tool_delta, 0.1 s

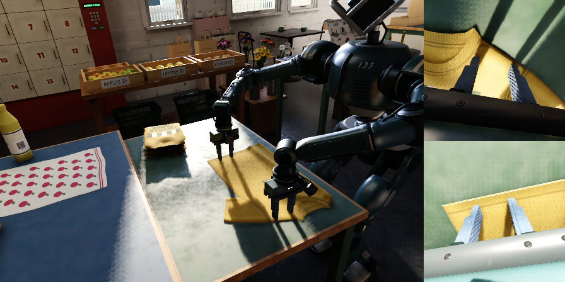R 16 601 989, 1 100 0, 91 0 42, 42. L 174 601 641, 0 100 0, -91 0 -43, 46. Base. Camera 618, -3 47 88, 100 7 0

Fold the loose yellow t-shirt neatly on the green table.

R500500500500500500503 L500500500500500500497 B500500500
